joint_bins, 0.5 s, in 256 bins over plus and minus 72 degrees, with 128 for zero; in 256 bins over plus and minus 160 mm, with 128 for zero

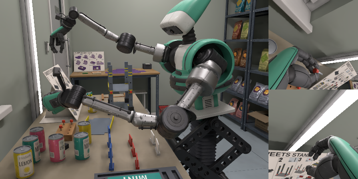R joints 112 21 -62 42 46 -94 41, 704 -269 1183, 1 0 -100, 87 -49 1, 22, tips 15 29 124, 24 65 125, 7 65 125, -10 40 66, -21 39 60. L joints 50 31 -22 79 93 -54 59, 659 113 1020, 0 -100 1, -91 0 42, 4, tips 15 -38 124, 25 -58 126, 6 -56 124, -10 -43 56, -22 -42 51. Torso joints 220. Base. Camera 464 1087 1229, -13 -97 -20, -99 13 -2

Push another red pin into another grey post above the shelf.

128 127 128 129 128 127 129 57 128 128 128 128 128 128 128 128 128 128 128 128 128 128 128 127 128 129 128 129 128 127 0 129 127 129 127 129 128 128 128 128 128 128 128 128 128 128 128 118 150 133
